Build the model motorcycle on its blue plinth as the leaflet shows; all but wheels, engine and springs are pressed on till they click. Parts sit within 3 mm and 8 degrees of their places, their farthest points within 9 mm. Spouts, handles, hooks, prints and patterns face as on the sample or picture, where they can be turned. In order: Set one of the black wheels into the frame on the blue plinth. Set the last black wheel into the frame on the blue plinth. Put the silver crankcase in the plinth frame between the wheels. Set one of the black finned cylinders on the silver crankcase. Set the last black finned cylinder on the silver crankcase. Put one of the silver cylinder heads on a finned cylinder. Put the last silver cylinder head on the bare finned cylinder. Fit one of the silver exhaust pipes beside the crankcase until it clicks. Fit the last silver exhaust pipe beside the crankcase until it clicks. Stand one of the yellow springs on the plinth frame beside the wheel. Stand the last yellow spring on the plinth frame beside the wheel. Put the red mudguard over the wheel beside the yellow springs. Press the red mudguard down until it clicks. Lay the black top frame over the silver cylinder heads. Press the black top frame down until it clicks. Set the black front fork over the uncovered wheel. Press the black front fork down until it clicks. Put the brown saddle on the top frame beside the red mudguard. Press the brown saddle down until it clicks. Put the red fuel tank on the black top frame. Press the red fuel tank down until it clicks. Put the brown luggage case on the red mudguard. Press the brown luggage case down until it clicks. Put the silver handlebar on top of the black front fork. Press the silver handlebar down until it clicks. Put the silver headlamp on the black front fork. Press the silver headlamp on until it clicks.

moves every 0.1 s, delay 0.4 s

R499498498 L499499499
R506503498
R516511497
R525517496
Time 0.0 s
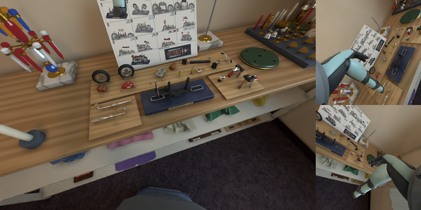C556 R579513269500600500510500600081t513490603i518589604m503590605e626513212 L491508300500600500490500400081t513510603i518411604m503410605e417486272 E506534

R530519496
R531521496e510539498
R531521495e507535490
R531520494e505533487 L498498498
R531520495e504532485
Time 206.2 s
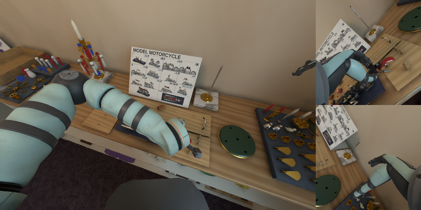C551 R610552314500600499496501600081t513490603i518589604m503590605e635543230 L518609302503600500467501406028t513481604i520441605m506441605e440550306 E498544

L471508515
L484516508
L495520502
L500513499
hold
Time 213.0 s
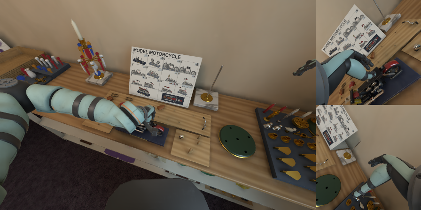C551 R611552314500600499496501600081t513490603i518589604m503590605e635543230 L492610318504600504467505406013t513474604i520448605m505448605e409552299 E498544

L511506536499518501500t500518500i500483500m500483500
L514514543499523501500t500514500i500486500m500486500
L515517545499524501500t500509500
L515518545500523501500
L515517545501523501500
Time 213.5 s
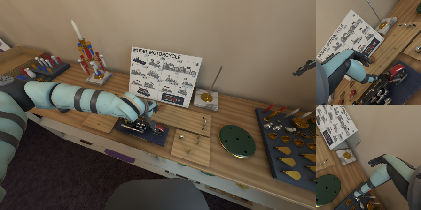C551 R611552314500600500496500600081t513490603i518589604m503590605e635543230 L494609326503600502454503411039t512486604i520434606m505434606e408551299 E498544

L513518540501522500500
L511522533501518500500
L507526522501512500500
L503526510501506500500
L500519503
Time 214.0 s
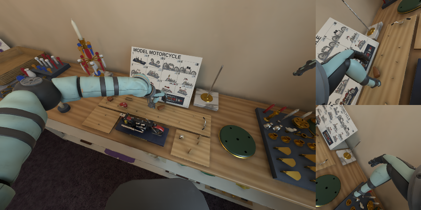C551 R611552313500600499496501600081t513490603i518589604m503590605e635543230 L503619350500600499420500440062t512498604i520423606m505423605e420554302 E498544

L499508500
hold
hold
hold
L499508499500498500500
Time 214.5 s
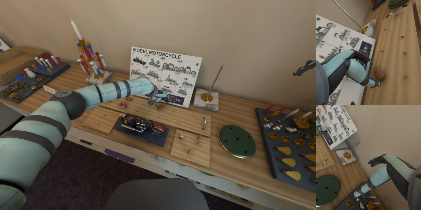C551 R611552313500600499496501600081t513490603i518589604m503590605e635543230 L506631359500600500412500453062t512498604i520423606m505423605e432566303 E498544

L498517500500496500500
L498517500500497500500
L499511499e506505498
L499505498
hold
hold
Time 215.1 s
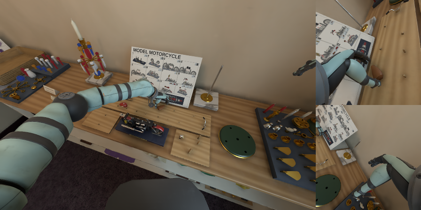C551 R611552313500600499496501600081t513490603i518589604m503590605e635543230 L505635359500600500413500450062t512498604i520423606m505423605e433568302 E498544

hold
Lt500495500i500503500m500505500
hold
Lt500495500i500503500m500505500
Lt500495500i500503500m500505500
Lt500496500i500504500m500505500
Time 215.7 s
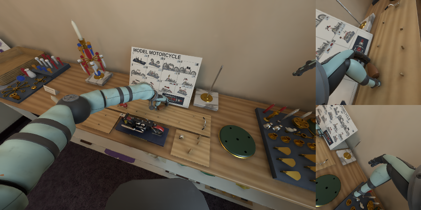C551 R611552313500600499496501600081t513490603i518589604m503590605e635543230 L505639359500600500414500449062t512498604i520423606m505423605e434570302 E498544

Lt500496500m500505500
Lt500501500i500504500m500500499
Li500504500
Li500504500m500499500
Lt500499500i500500499
Lt500494500i500501500m500503500
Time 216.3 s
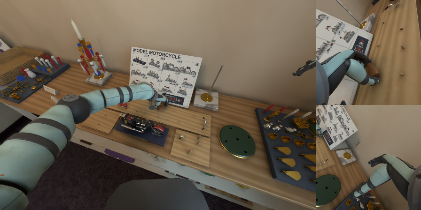C551 R611552314500600499496501600081t513490603i518589604m503590605e635543230 L505639359500600500414500449049t513492605i520430606m505431606e434570302 E498544

Lt501491500i500502500
Lt501493500m500503499
Lt500493499i500504499m500504499
Li500505499
hold
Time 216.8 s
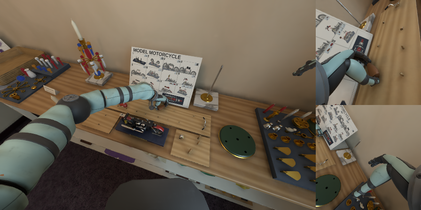C551 R611552314500600499496501600081t513490603i518589604m503590605e635543230 L505639359500600500414500449048t513491605i520431605m505431605e434570302 E498544

Li499503500
L499492498t501493500i499504500m500504500
L497482497
L491475492500504500500
L482474482500512500500
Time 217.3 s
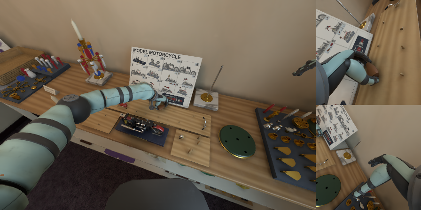C551 R611552313500600499496501600081t513490603i518589604m503590605e635543230 L505639359500600500414500449044t512490604i520433605m505433605e434570302 E498544

L475476475499518500500
L470477471499521501500
L468478470499522501500
L468478469499522501500
L468478469499522501500
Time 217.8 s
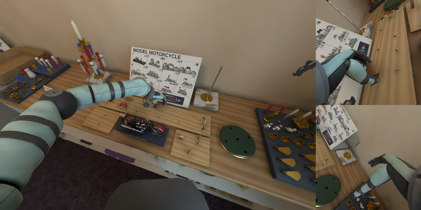C551 R611552313500600499496501600081t513490603i518589604m503590605e635543230 L500629354500600500408500460044t513490605i520433605m505433605e426565302 E498544

L468478469499522501500
L468478469499522502500e476486489
L468478469499522502500e477484488
L473486474499519501500
L481499481498514501500
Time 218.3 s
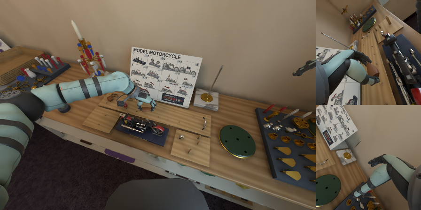C551 R611552314500600499496501600081t513490603i518589604m503590605e635543230 L485619339498600501400498495044t513490605i520433605m505433605e407560296 E498544

L489506489498508501500
L495503496499503500500
hold
hold
hold
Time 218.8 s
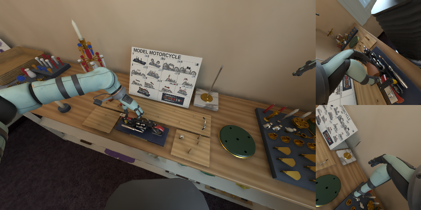C551 R611552314500600499496501600081t513490603i518589604m503590605e635543230 L470612325495600501405495532044t513490605i520433605m505433605e395555290 E498544

L500503499499501503500
L500507499498502506500
L500507499t499492499
L500505499
L499503498
hold
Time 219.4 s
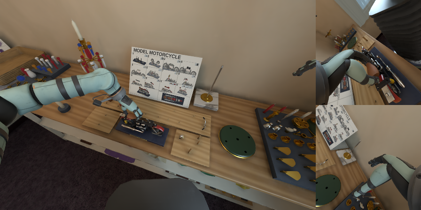C551 R611552314500600499496501600081t513490603i518589604m503590605e635543230 L470613325494600500406494534044t513490605i520433605m505433605e396556290 E498544

Li500502500m501501500
L499501499
Lt500494500
Lt500498500i500501500m500501500
Lt500501500i499500500m499500500
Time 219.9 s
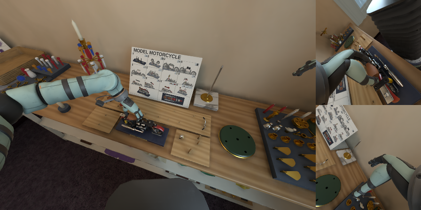C551 R611552314500600499496501600081t513490603i518589604m503590605e635543230 L470616325491600499407492535044t512491604i520434605m505434605e397557291 E498544

Lt500501500i500498500m499499500
Lt500502500i500497500m500497500
Lt500502500i500496500m500496500
Lt500504500i500494500m500494501
Lt500503500i500493500m500494501
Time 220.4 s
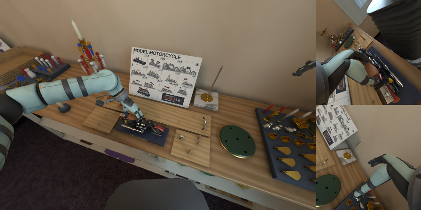C551 R611552314500600499496501600081t513490603i518589604m503590605e635543230 L470616325491600499407492535045t512492604i520434605m505434604e397557291 E498544

Lt500501500i500492500m500493501
Li500493500m500493501
Li500494500m500493501
Li500495500m500493501
L500500498m500493501
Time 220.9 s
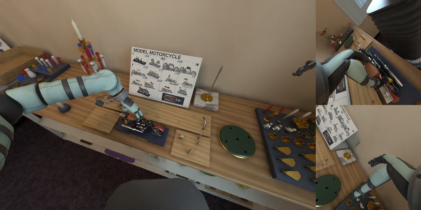C551 R611552314500600499496501600081t513490603i518589604m503590605e635543230 L470616325491600499407492535051t512496604i520432605m505432604e397557291 E498544

L500494498
L500487499i501498501m500494501
L499484499i500501500m500499500
L499484499t500499500i500502500m500502500
L499489499i500502500m500503500
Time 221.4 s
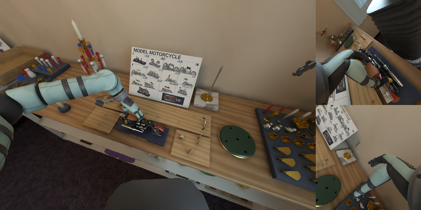C551 R611552314500600499496501600081t513490603i518589604m503590605e635543230 L470615325491600499407492535055t512496604i519426605m505429604e397557291 E498544

hold
L499499499t501499500
hold
Lt500497500i500503500m501503500
Lt500494500i500505500m501505500
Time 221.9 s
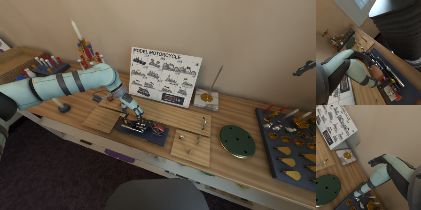C551 R611552314500600499496501600081t513490603i518589604m503590605e635543230 L470609325490600499407491535057t512495604i520426605m505426605e397553291 E498544

L499499499500500499500i500505500m500505500
L499499499501500498500t500495500i500505500m500505500
L499500499t500496500i500505500m500505500
L499500499500500499500t500496500i500505500m500505500
Lt500496500i500505500m500505500
L499499499500500498500t500496500i500505500m500505500
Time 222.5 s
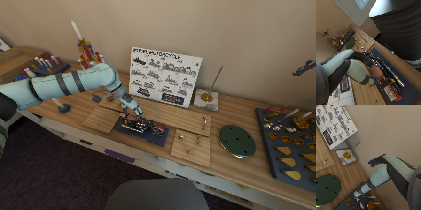C551 R611552314500600499496501600081t513490603i518589604m503590605e635543230 L470609325491600499407492535046t513490604i520431605m505431605e396553291 E498544

Lt500496500i500505500m500505500
Lt500496500i500505500m500505500
L499499499500500499500t500496500i500505500m500505500
L500500499501500498500t500496500i500505500m500505500
Lt500496500i500505500m500505500
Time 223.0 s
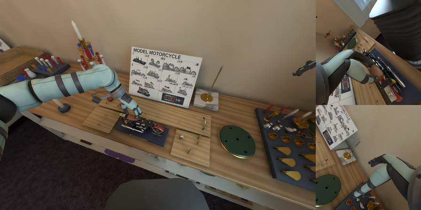C551 R611552314500600499496501600081t513490603i518589604m503590605e635543230 L470610325494600499406495535032t513484604i520439605m505439605e396554291 E498544

L499499499500500499500t500496500i500505500m500505500
L499499499500500498500t500496500i500505500m500505500
Lt500496500i500505500m500505500
L499499498500500499500t500496500i500505500m500505500
L499500499500500499500t500495500i500505500m500505500
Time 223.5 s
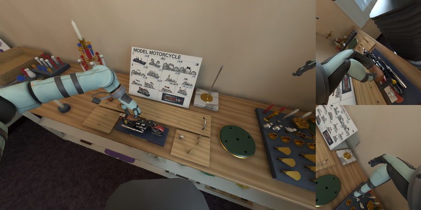C551 R611552314500600499496501600081t513490603i518589604m503590605e635543230 L470610325496600500406496535019t513478604i520447605m505447605e395555290 E498544

L499500499500500498500t500495500i500506500m500505500
Lt500495500i500505500m500504500
L499500499t500495500m500503500
L499503499t500495500
L500507499t500495500
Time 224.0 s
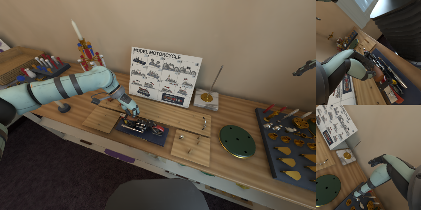C551 R611552314500600499496501600081t513490603i518589604m503590605e635543230 L470610325498600500406499535005t513472605i520454606m505455606e395556289 E498544

L500509499t500497499i500502499m500502499
L499511499t500490496i498506498m499505497
L498515500t502483492i497510495m499510494
L498517501500500499500t502478488i495514493m498512492
L497516501t502481490m500509494
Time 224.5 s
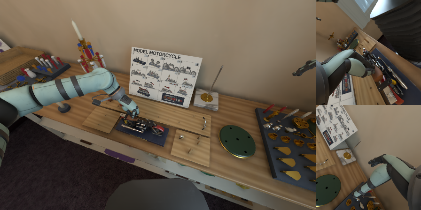C551 R611552314500600499496500600081t513490603i518589604m503590605e635543230 L470612325500600500406500535000t513465605i520457606m505458606e395557289 E498544

Lt502484491i495512494m500505497
Lt502489494i495509496
Li496510496m500502500
Li497511495
L497513507
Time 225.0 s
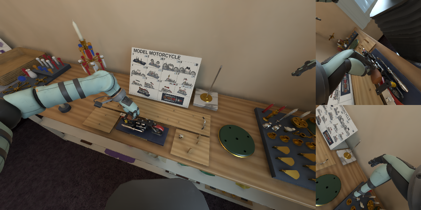C551 R611552314500600500496500600081t513490603i518589604m503590605e635543232 L471614325501600500406501534000t514453599i521461604m504467599e395560291 E498544

L498514508t504488493
hold
Lt504488493
hold
hold
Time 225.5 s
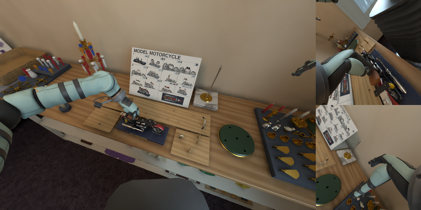C551 R611552314500600500496500600081t513490603i518589604m503590605e635543233 L471614325501600500406501535000t511454600i518461605m504468599e395560291 E498544

L497506507500500504500
L497497507500500507500
L497489506500500507500
L498484503500500506500
L499487498
hold
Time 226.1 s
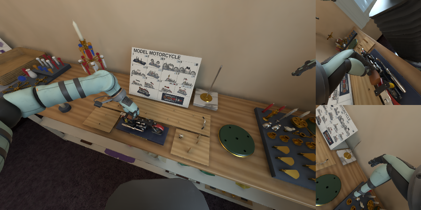C551 R611552314500600500496500600081t513490603i518589604m503590605e635543232 L470614325497600499406498535000t512453599i518459605m504468599e395559291 E498544

hold
hold
Lt503495497i499507496m500499501
Lt501502500i501503499m500495503
Lt500509503i503499501m500491505
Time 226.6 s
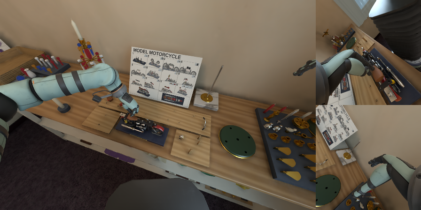C551 R611552313500600500496500600081t513490603i518589604m503590605e635543230 L470609324491600499407491535000t511453599i518461604m504468599e396553291 E498544

L499499499t500509502m500491504
Lt499508502
Li501500500
Lt498507502m499492505
Li501499500
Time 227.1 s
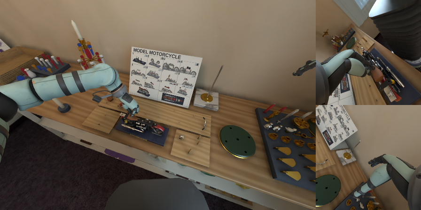C551 R611552314500600499496501600081t513490603i518589604m503590605e635543230 L470609324491600499407491535000t513455600i520459605m504467600e397553291 E498544

L498497502500497500500t497509502i501497501m499490505
L495492507500491500500t497519504i503488503m499481507e496492498
L490494513501483499500t497529504i504478504m498470507
L486503520501474498500t496531503i502478503m498468506
L483510525501468498500i500483501m501481501
L482513527501467498500t500508500i498491499m502492499
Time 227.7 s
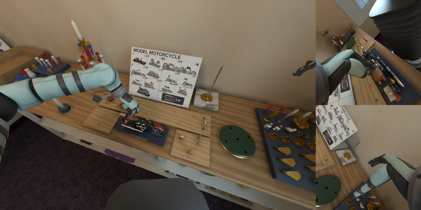C551 R611552314500600499496501600081t513490603i518589604m503590605e635543230 L470609325491600499406491534000t513457599i521460605m504467599e396553291 E498544

L482513527502467498500t501503501i498495498
L483513526502467499500i498497498
L483512526502467499500t501500501
L483512526503467499500i499499498e500496500
L482513526503467499500t501499501e503496503
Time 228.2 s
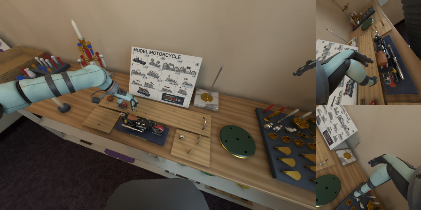C551 R611552314500600499496501600081t513490603i518589604m503590605e635543230 L463611335494600496401493491039t510487602i524436609m503434606e391552287 E498544

L483513526502467499500i499500499e505501504
L484514525502468500500t502500501m501501501
L485515523503468501500
L489517517503475500500t501500500
L493520510502487500500
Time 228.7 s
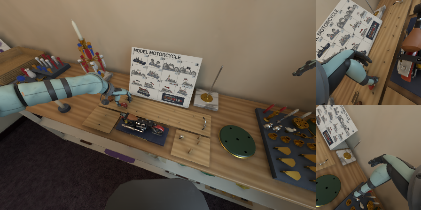C551 R611552314500600499496501600081t513490603i518589604m503590605e635543230 L453619352499600497430497429043t511488604i521434606m504433605e390552286 E498544

L496517505
L498507501
hold
hold
L500499499
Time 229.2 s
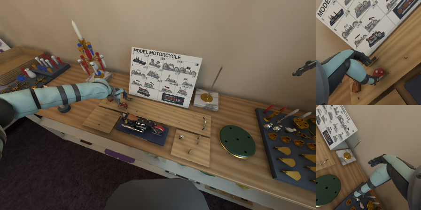C551 R611552314500600499496501600081t513490603i518589604m503590605e635543230 L447628362501600499469500405042t513488605i520434606m505433606e394558289 E498544

L499501499
L499508499500502500500
L500515499500504500500
L500515499501503500500
L499512498
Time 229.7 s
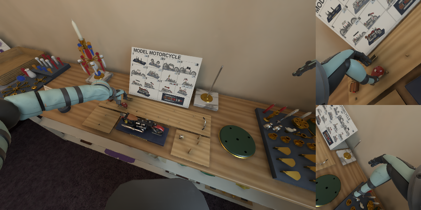C551 R611552314500600499496501600081t513490603i518589604m503590605e635543230 L446632364500600500470500404042t513488604i520434606m505434606e395559289 E498544

L499505498500500500500
hold
L500499499
hold
Lt500497500i500503500m500504500
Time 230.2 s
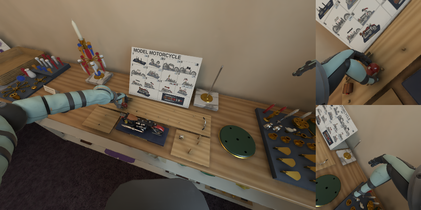C551 R611552314500600499496501600081t513490603i518589604m503590605e635543230 L446639363500600500467500406042t513488604i520434606m505434606e396563289 E498544

Lt500495500i500505500m500506500
Lt500495500i500506500m500506500
Lt500496500i500506500m500506500
Lt500496500i500506500m500506500
Lt500499500i499507500m500506500
Lt500497499i499502499m500502499
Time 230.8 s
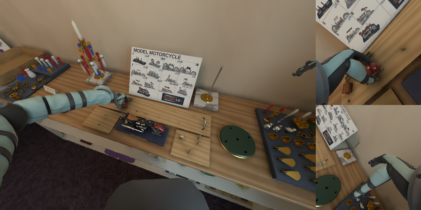C551 R611552314500600499496501600081t513490603i518589604m503590605e635543230 L446639363500600500467500406035t513485604i520437606m505438606e396564289 E498544

Lt500492499i499502499m500502498
hold
Lt501491499i500504499m500503499
Lm500504499
hold
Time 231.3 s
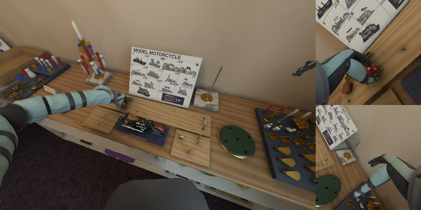C551 R611552314500600499496501600081t513490603i518589604m503590605e635543230 L446639363500600500467500406029t513484604i520442606m505443606e396564289 E498544

hold
hold
L499498499
L499497498
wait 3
L500487499
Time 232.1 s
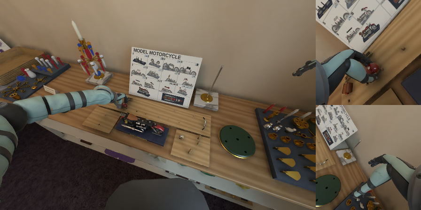C551 R611552314500600499496501600081t513490603i518589604m503590605e635543230 L446639363500600500467500406028t513483605i520442605m506443605e396564289 E498544

L500475499
L500469498
L501468497
L504470493
L509472488
L518475479500500501500e497484499
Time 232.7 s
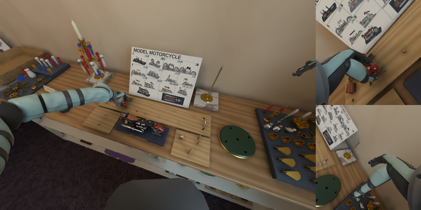C551 R611552314500600499496501600081t513490603i518589604m503590605e635543230 L446634363500600500467500406028t513483605i520442605m506443605e395561288 E498544

L525478470501500501500e498486500
L529482465
L530486464500500501500
L530487463500500501500
L531487463500500501500
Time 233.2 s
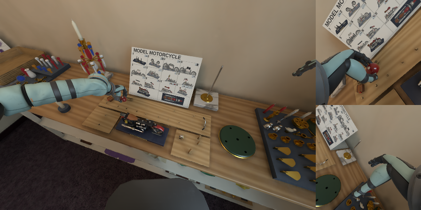C551 R611552314500600499496501600081t513490603i518589604m503590605e635543230 L450619359500600500467500406028t513483605i520442605m506443605e392551287 E498544

L531487464500500501500
L530488464500500501500
L529491465500500501500
L527497467500499501500
L517507478
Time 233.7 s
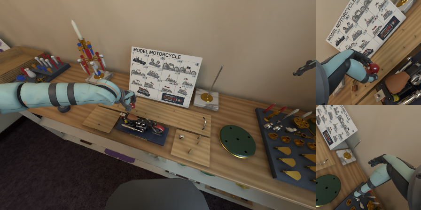C551 R611552314500600499496501600081t513490603i518589604m503590605e635543230 L466611340498600502467501406028t513483605i520442605m506443605e393548289 E498544

L508515489500500500500
L502511495
hold
L499499499
hold
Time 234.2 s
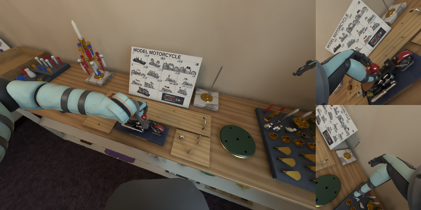C551 R611552314500600499496501600081t513490603i518589604m503590605e635543230 L482607322495600503468501405028t513483605i520442605m506443605e403549296 E498544

hold
L499502499501501498500
L499505499502501496500
L499506499
L499505499
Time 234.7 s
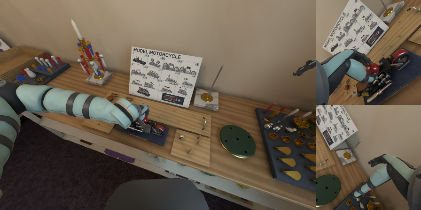C551 R611552314500600499496501600081t513490603i518589604m503590605e635543230 L483612321495600503468501405028t513483605i520442605m506443605e404551296 E498544

hold
hold
hold
hold
Lt500496500i500502500m500502500
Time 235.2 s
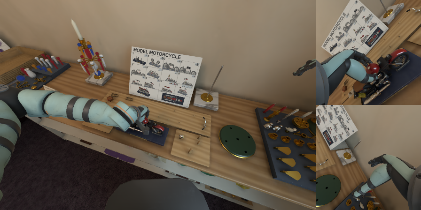C551 R611552314500600499496501600081t513490603i518589604m503590605e635543230 L484614321499600505467504406028t513483605i520442605m506443605e403555295 E498544

Lt501500500i500500501m500501500
Lt500501500i500499500m500499500
Lt500501500i500498500m500498500
Lt500502500i500497500m500497500
Lt500503500i500497500m500497500
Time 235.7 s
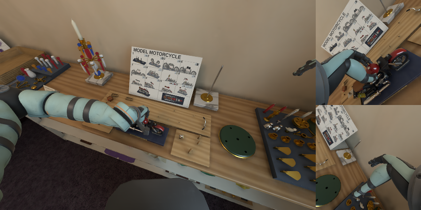C551 R611552314500600499496501600081t513490603i518589604m503590605e635543230 L484615321499600505467504406029t513484605i521442606m506442606e403555295 E498544

L499499499i500496500m500496500
Lt500500499
Lt500499500
hold
hold
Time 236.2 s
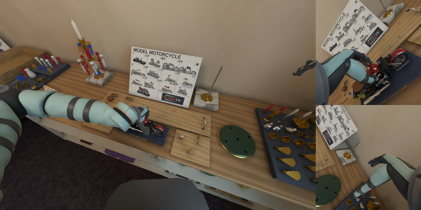C551 R611552314500600499496501600081t513490603i518589604m503590605e635543230 L484615321499600505467504406034t513486605i521438606m506439606e403555295 E498544

hold
L499494499
L499487499e499489501
L499482499e499485501
L499481499e499486500
L499486499e499490500
L499493499
